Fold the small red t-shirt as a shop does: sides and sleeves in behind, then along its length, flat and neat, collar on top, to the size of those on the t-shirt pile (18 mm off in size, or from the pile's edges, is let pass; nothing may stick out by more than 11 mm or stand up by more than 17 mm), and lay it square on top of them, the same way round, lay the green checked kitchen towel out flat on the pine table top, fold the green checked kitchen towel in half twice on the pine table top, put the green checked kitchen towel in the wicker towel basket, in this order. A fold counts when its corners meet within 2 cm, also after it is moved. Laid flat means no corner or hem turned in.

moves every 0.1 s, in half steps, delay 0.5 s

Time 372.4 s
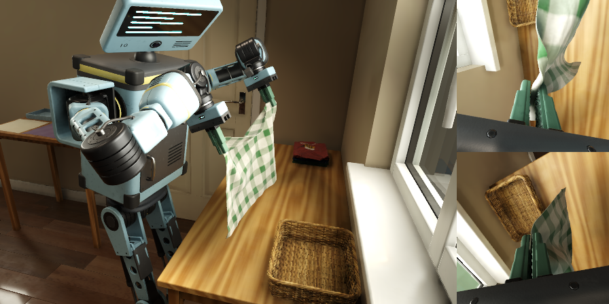C522 R499586460542590491421542544002e445560399 L542574544544587479430548553009e530549628

Re498486501 L500508497
L499502498
hold
hold
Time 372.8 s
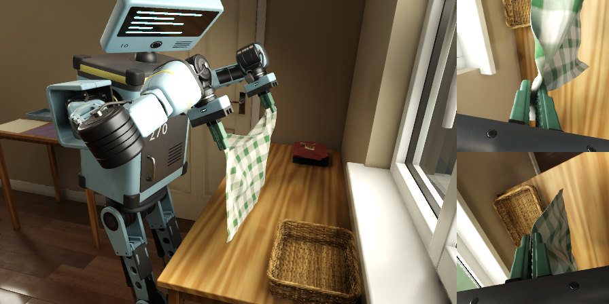C522 R500581456539590484420543541002e445553400 L542579542543588479430547553009e531550627

hold
hold
hold
hold
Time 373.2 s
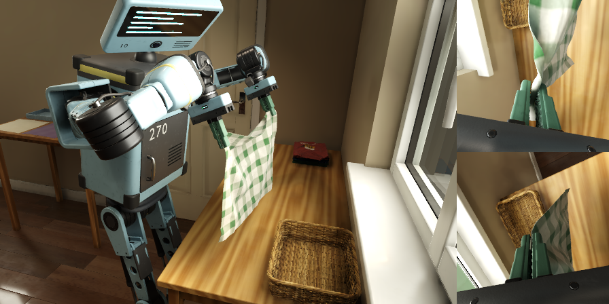C522 R500580455538591482419542540002e445551400 L542580541542588479429547553009e531550626

hold
hold
hold
hold
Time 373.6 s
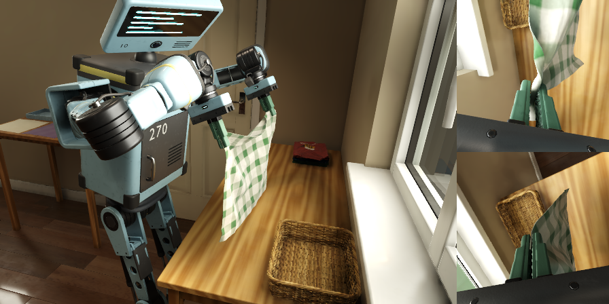C522 R500580455538591482419542540002e445551400 L542580541542588479429547553009e531550626

hold
hold
hold
hold
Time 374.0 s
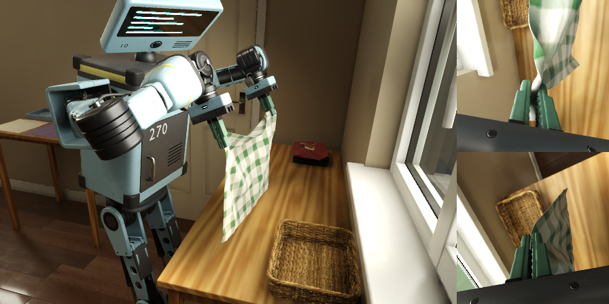C522 R500580455538591482419542540002e445551400 L542580541542588479429547553009e531550626

hold
hold
hold
B500502502
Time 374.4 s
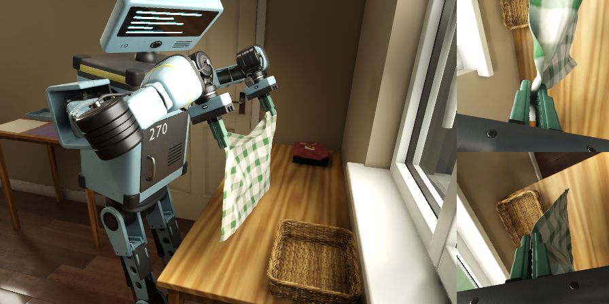C522 R500580455538591482419542540002e445551400 L542580541542588479429547553009e531550626

B500506504
B500509506
B500512508
B500515511
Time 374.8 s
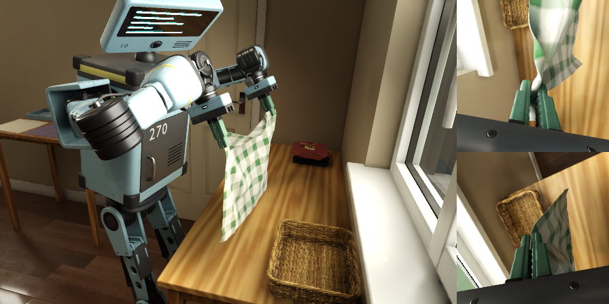C522 R500580455538591482419542540002e445551400 L542580541542588479429547553009e531550626

B500518513
B500521515
B499524517
B499527519
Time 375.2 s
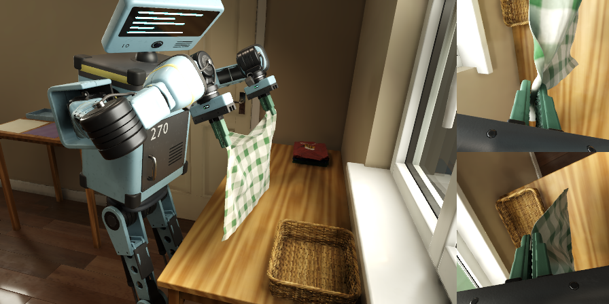C522 R502580459538591482418542539002e448551404 L543580545543588480428547552009e531550631

B499529520
L501500502 B499530521
B499532523
B500534525
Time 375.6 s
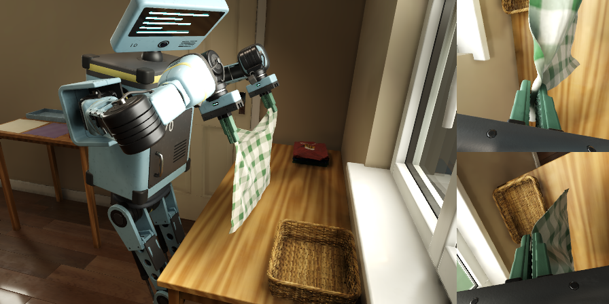C522 R510580471539591484417542535002e458551413 L547580560544588482426547549009e530550644

B500536525
B499537526
B498537527
B499538527
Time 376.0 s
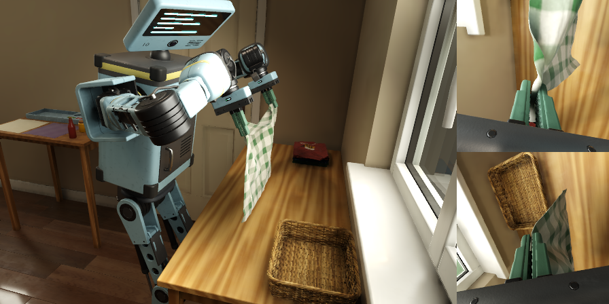C522 R517580487540591486415542530002e471551428 L549580577545588484423547544009e527550663

B499538527
B499538527
B499538527
B499538526
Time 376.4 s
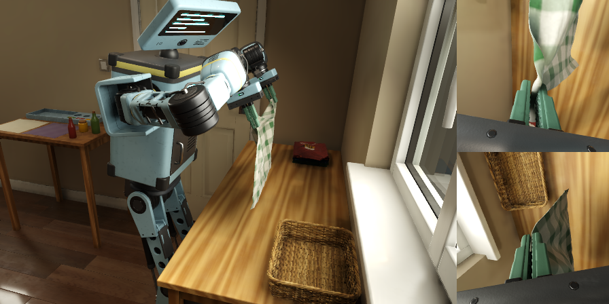C522 R527580508541591490412542523002e486551446 L552580601546588488420547538009e523550685

B499536526
B499535525
B499534524
B499532523
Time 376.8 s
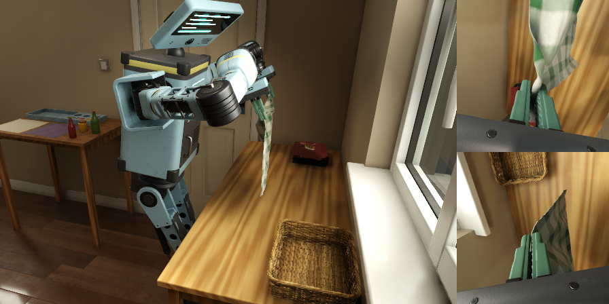C522 R535580532542591493411542516002e499551467 L552580627547588492417547531009e516550708

B499530522
B500528520
B500525518
B500523516
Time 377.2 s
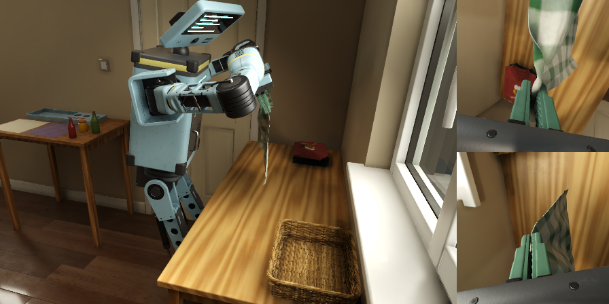C522 R541580555542591496410542509002e510551487 L550580651547588496415547524009e508550729

B499520514
B499517512
B500514510
B500511508
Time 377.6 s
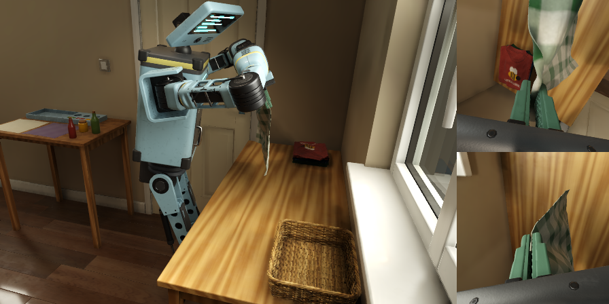C522 R545580575542591499409542503002e518551503 L547580671547588499414547519009e501550745

B500508506
B500505503
hold
hold
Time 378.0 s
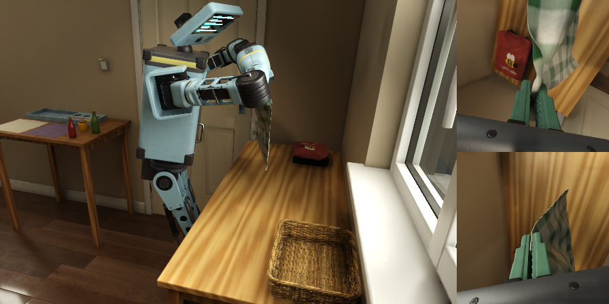C522 R546580587542591501409542499002e522551514 L545580683547588501413547515009e495550754

hold
hold
hold
hold
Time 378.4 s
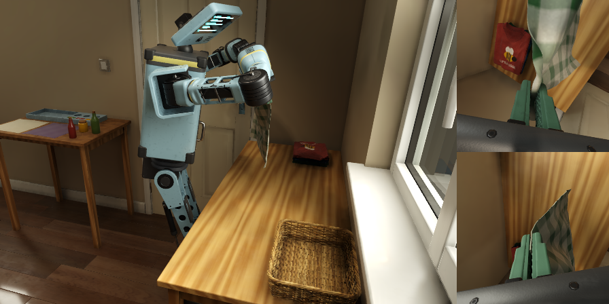C522 R547580592542591501409542498002e523551517 L544580688547588501413547514009e494550757

hold
hold
hold
hold
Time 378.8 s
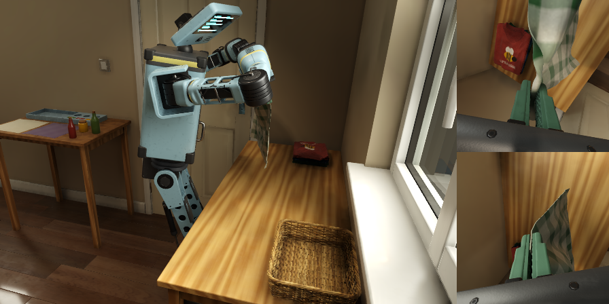C522 R547580591542591502409542498002e523551517 L544580687547588501413547514009e494550757

R503500497 L503500497
R505502493e492490491 L508502493
R508504488500502500500e488486486 L514504488500502500500
R513504484e486490483 L520506483
R516506478500502500500 L527508479500502500500
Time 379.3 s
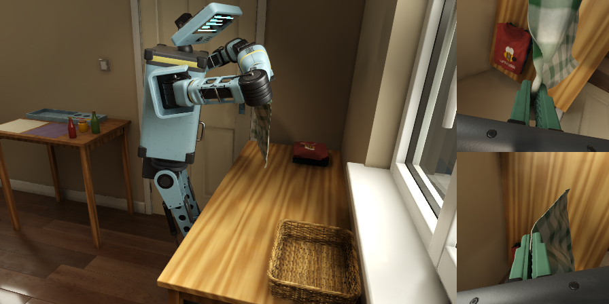C522 R546580591542591502409542498002e523551517 L544580687547588501413547514009e494550757

R520508475500504500500 L532510475
R524510469500506500500 L538512470498504501500
R525510465 L542510466
R530510461500504500500 L547512462500504500500
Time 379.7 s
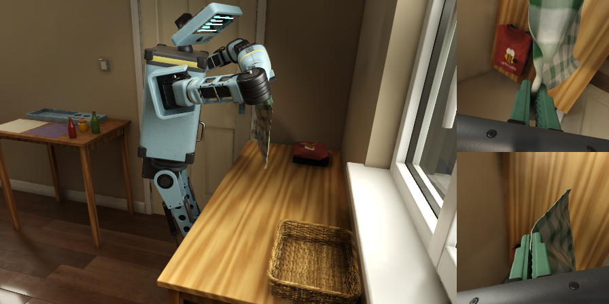C522 R548581589542591501409542499002e521549514 L547581685547588501413547515009e497550755

R533512458500506500500 L550514460500504500500
R533512456500506500500 L554516459500504500500
R535512454499506498500 L556516455498506501500
R536514453499508498500 L559514452497506500500e537502455
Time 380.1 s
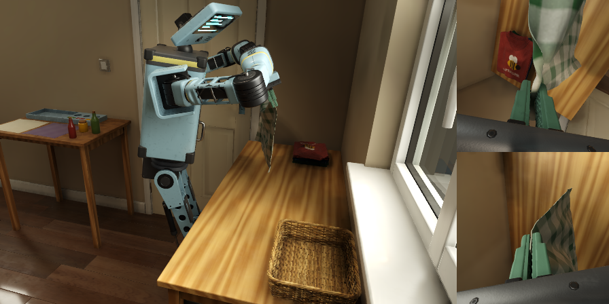C522 R554583581542591500409542502002e518551509 L556584678546589499413546516009e504551749

R536514453502508499500 L560516451499506498500e536500453
R538514452502506499500 L562516452499506498500
R539514450499506498500 L562518449
R539514450499508498500 L563516448500504500500
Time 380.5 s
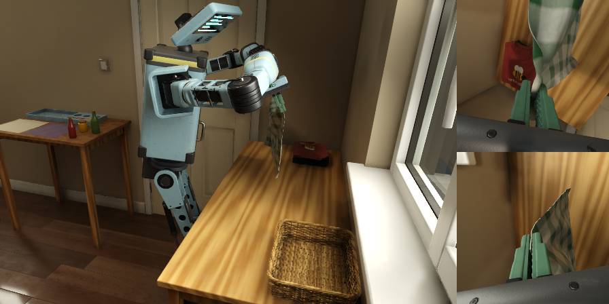C522 R561586572542590497410543505002e513555504 L567587669545589498413545519009e514553740

R539516450500508500500 L562516449500506500500
R538514452500508500500 L562518449498506501500
R539512453500506500500 L560518451497506500500
R537514455500506500500 L559516452499506498500e522504436
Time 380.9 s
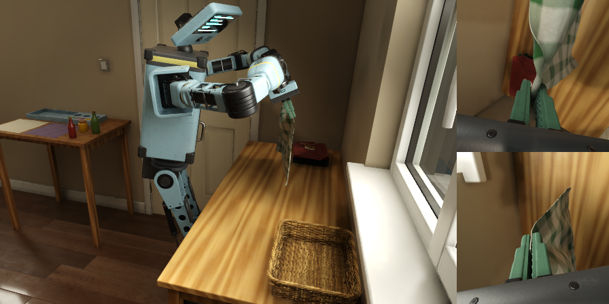C522 R570589560543590495411543511002e509558499 L582591657545589495413545522009e522554729

R536514456500506497500 L557514453500504500500e519502433
R534512457500506497500 L555512453500504500500e517504430
R531512460500506500500 L550514457497504500500
R530510464500506500500 L548510461499504498500
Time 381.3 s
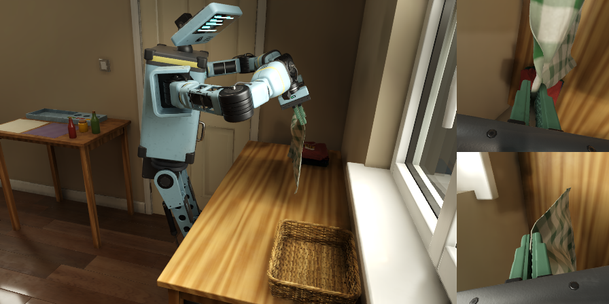C522 R578592550542590493411543515002e507560497 L595594647544590492414544525009e529556714

R528510468500506500500 L544510465500504500500
R525510471 L538510467
R520508475499504498500 L535508470499502498500
R516506478 L529506475499504498500
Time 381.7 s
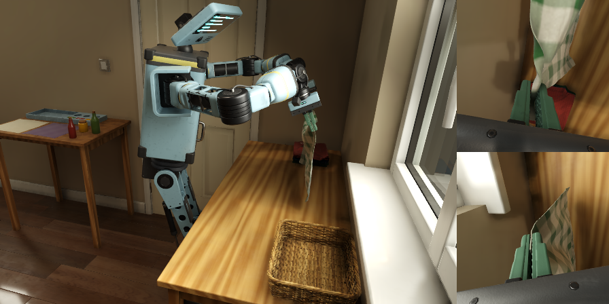C522 R586595539542590490412543520002e506562496 L608598636543590490415544528009e532557699

R514504483502502499500 L521504482
R509502489502502499500 L514504488
R505502493500502500500 L509502492
hold
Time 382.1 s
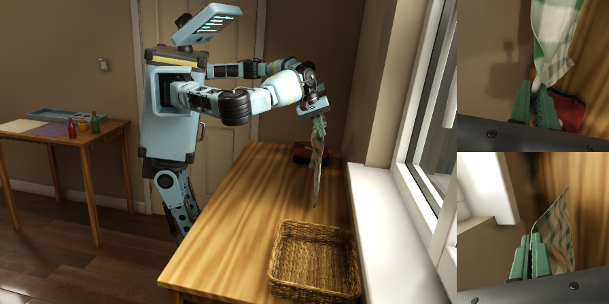C522 R590597533542590489413544523002e506563497 L616600629542590489415543530009e533559684

hold
R501500502
hold
R500500500
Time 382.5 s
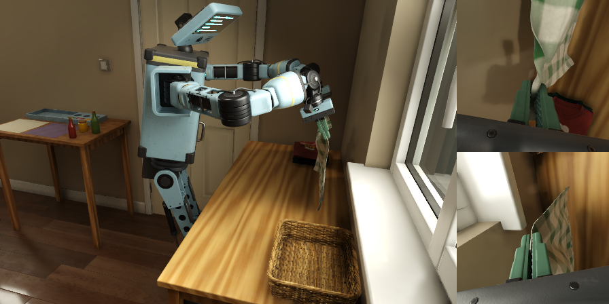C522 R593598530542590489413544524002e506563497 L619601626542590488415544531009e533559676

hold
R499500498 L502500499
hold
L500498497
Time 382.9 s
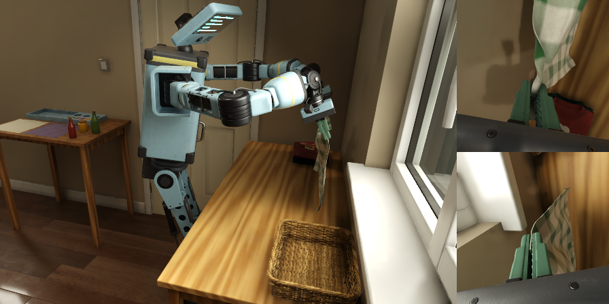C522 R593598531542590488413544524002e507563497 L619601626542590488416544531009e532559676

hold
hold
hold
hold
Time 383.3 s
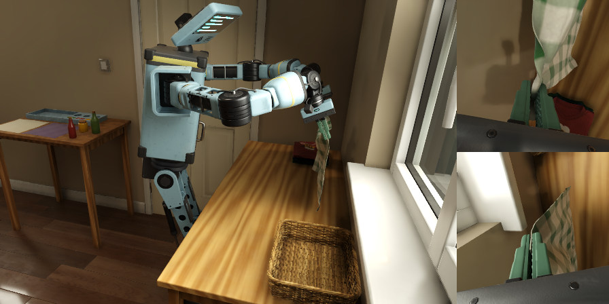C522 R593598530542590488413544524002e506563497 L619601626542590488415544531009e532559675

hold
hold
hold
hold
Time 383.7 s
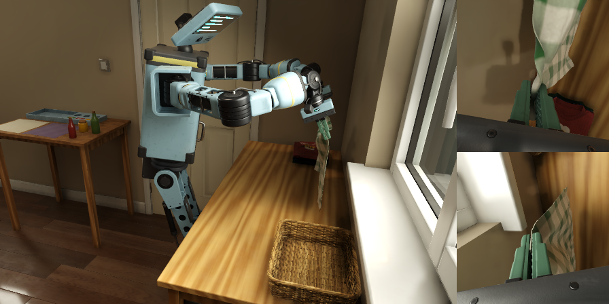C522 R593598530542590488413544524002e506563497 L619601626542590488415544531009e532559675

hold
hold
hold
hold
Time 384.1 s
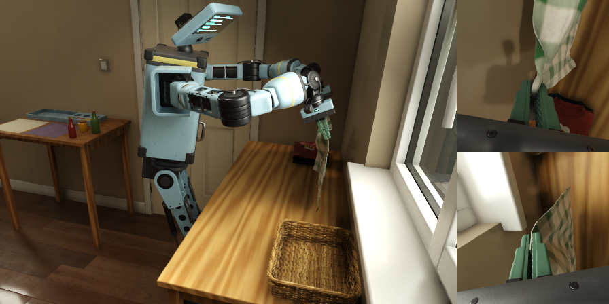C522 R593598530542590488413544524002e506563497 L619601626542590488416544531009e532559675

hold
hold
hold
hold
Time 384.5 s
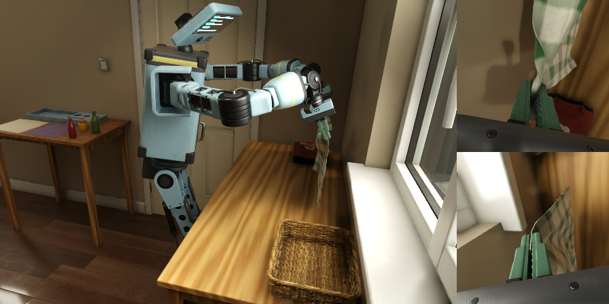C522 R593598530542590488413544524002e506563497 L619601626542590488415544531009e532559675

hold
R502506499 L501508502
R503516497 L504518502
R506530495 L508528501
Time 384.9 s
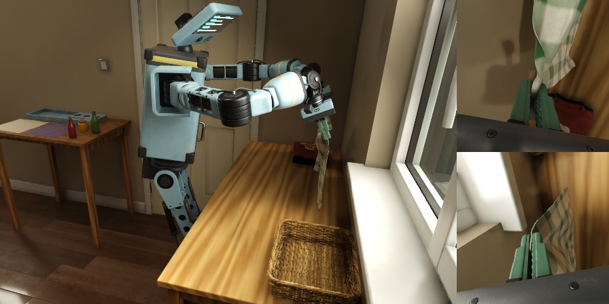C522 R593598530542590488413544524002e506563497 L619601626542590488415544531009e532559675

R509536495 L509534498
R509540495 L509538498
R505538496 L506536500
R486528502 L487526506
R465518509 L468516512
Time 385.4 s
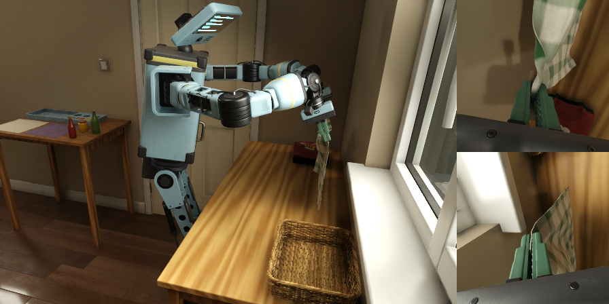C522 R593602530542590489413544524002e506564497 L620605626542590488415544531009e532561674

R457510511 L458510515e507500576
R455512512 L455514515
R451516511 L451516513
R434526515e465500478 L433526518
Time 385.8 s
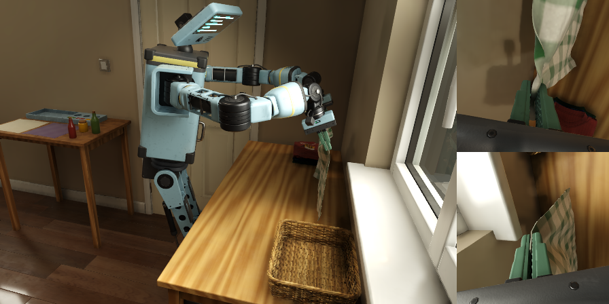C522 R593610529542590488413544524002e506568496 L620612626542590489415544531009e533565675

R418534521e457500474 L417534524
R410544524 L409542526
R410552524 L406550526
R413560522499500498500 L410558524e483526563
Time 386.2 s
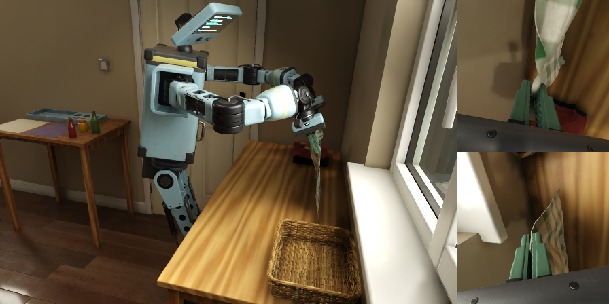C522 R581613532543590488413544524002e500568492 L609615630543590488416544530009e533566691

R416564522499500496500 L416562522499502498500e482526555
R419570522 L418568521e481534548
R422572520500500497500 L420572521497500497500e480540541
R425576520499500496500 L425574520499500496500e476548536
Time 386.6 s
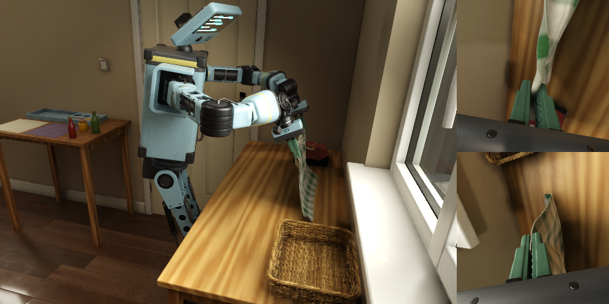C522 R562624538543590488414544524002e490570487 L589625636543589488416545530009e530571708

R430578520499502496500 L428574517499500496500e466572532
R433580521500500497500 L431578517499500496500e454598529
R435582519500500497500 L435580519e441608527
R441582517 L441580517500500503500e439602518
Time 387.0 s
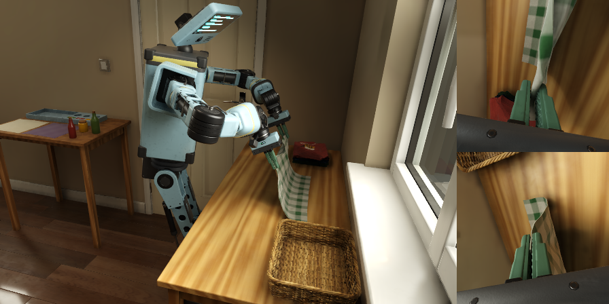C522 R544639543546588487415547523002e484574484 L571641640546588487417547530009e526578719

R446582514 L446578514501500507500e440588510
R452580512 L452576512503500510500e453564504
R458570512 L459568511503500510500e472536501
R465562509 L464562510503500510500e483522499
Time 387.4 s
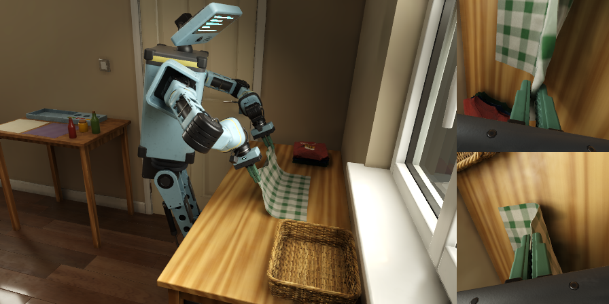C522 R531655547547587487416549523002e483582485 L558656644547587487418549530009e516598726

R472554508500500500500 L470552508502500511500
R477542507 L475538505502500511500
R478532505 L478530505505500512500
R483522504 L483520504505500512500
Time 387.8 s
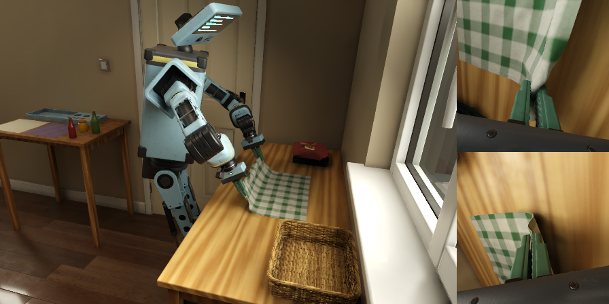C522 R518674550548587487416549523002e483592489 L546674647541591489415542531009e506612727

R487514503 L487514503502500511500
R494508502
L498502501
hold
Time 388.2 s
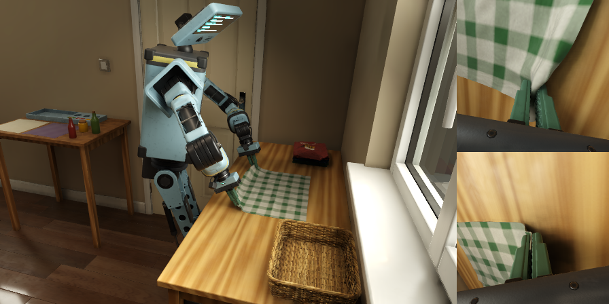C522 R514682551548587487416550523002e483599491 L541682649534594491412535532009e504615727

hold
R498498501500500500507 L500500500500500500510
R496498501500500500512 L498500501500500500513
R496498501 L498498501
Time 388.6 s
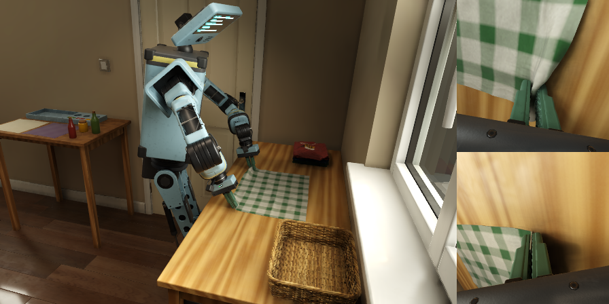C522 R512684552548587487416550523002e483600492 L539684649529595492410530532009e504615726

R494496500500500500508 L497498500500500500510
R493496501 L497498500
R491494502500500500504 L496496501
R488488505 L494490502
R483482504499500498504 L491482505500500500504
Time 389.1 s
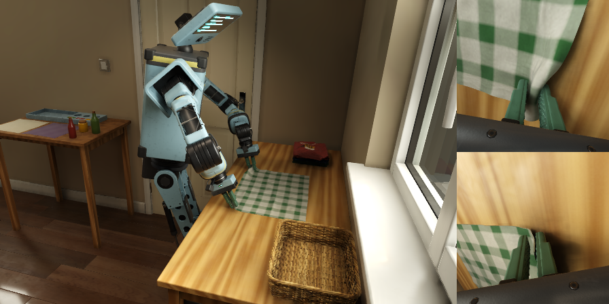C522 R512684552548587487416550523014e483600492 L539684649529595492410530532022e504615726

R483478504 L490474506
R485474505500502500500e502490496 L488470505e506484510
R491470502504504502500 L492468507503504500500
R498468501505506503503 L495468507504510502500
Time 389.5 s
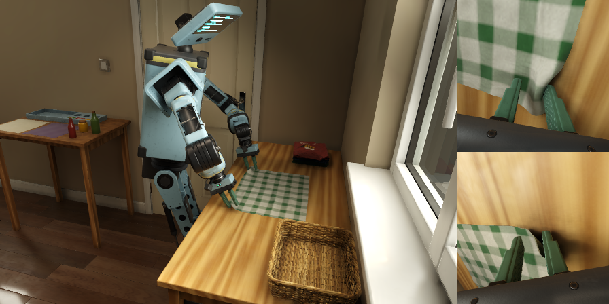C522 R510682552548587487416550523026e482600492 L538682650529595492410530532032e504615727

R503466503507510508500 L495468507505516503500
R504470505507512508500 L498468507507520505500
R501484502504508505500 L500480506505514503500
hold
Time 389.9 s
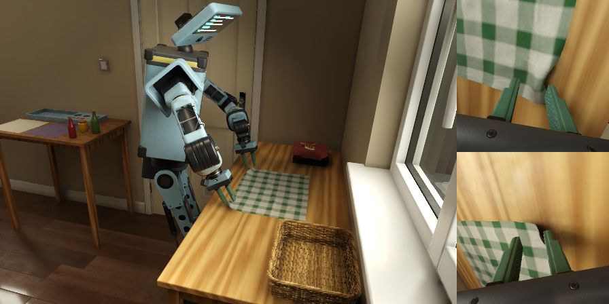C522 R506676553548587487417550525030e482598490 L536676651529595492411530533036e504612730

hold
hold
R512494505504506502500 L500508497502498509492
R515492505505508503500 L497514497503496516500
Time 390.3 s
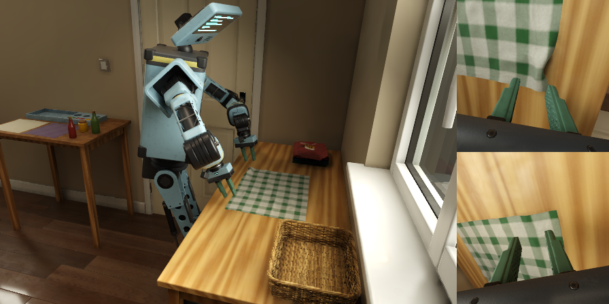C522 R507671554543589487417545532033e482595489 L535670652526596492414527544036e506608731

L497510497502496511500
hold
hold
L500500500
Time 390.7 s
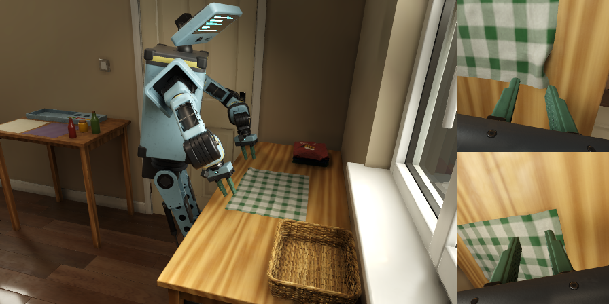C522 R508670555542590488417543536033e482595489 L535671652521597494413522544028e507608730

hold
hold
R521500503501502502500 L499506498501498504494
R542500506504506502503 L497512497503494510488
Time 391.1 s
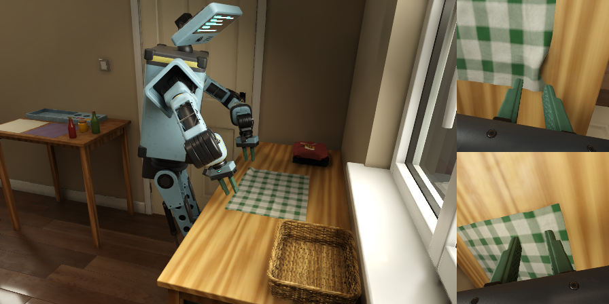C522 R509670555541590488417543537033e483595489 L535672652518598495412519543028e508608729

R555500508504508502500 L497518497505494515500
R559498510505510503500 L499520496503494516494
R561490516508516503500 L496522495502494514500
R561482522510520502500e538496517 L496522495503494513500e508504482
R559474526511524504500e541494520 L497522497503496510500
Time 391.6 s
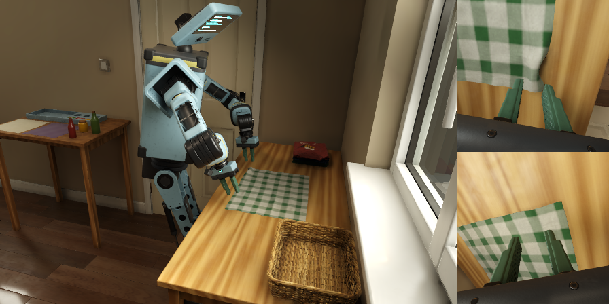C522 R513670555540591488418542539035e484595490 L534673651515599496410515542016e508609727

R556466528512528505500e540496521 L500520497502498506491
R551462532511528504500e539498524 L502520499500498503500
R548458535511528504500 L503518500
R547452539511528504500 L506514500500500500500
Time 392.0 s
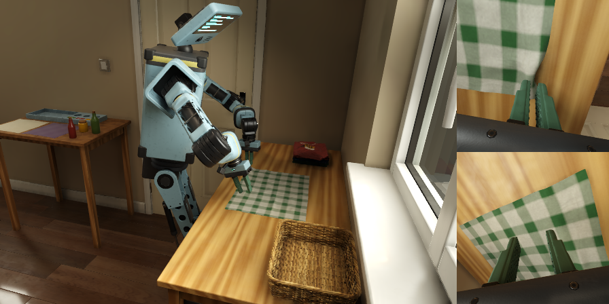C522 R528667559537592489423537553036e491594493 L534678650503600500407503537009e510611723

R547450542511530504500 L506514498
R545448543511530504500 L510512497
R543446544511530504500 L512510495
R541444544510532505500 L510512497
